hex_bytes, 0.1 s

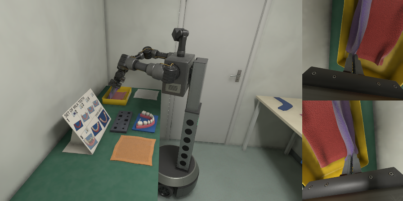R -333 689 1795, -40 92 3, -92 -40 6, 4. L -346 690 1611, -39 92 3, 92 40 -7, 4. Base. Camera 1588, 2 43 90, 100 -6 0

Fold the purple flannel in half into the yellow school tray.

802796810800800800FA57FB86E81D7F6802801F9C800800800
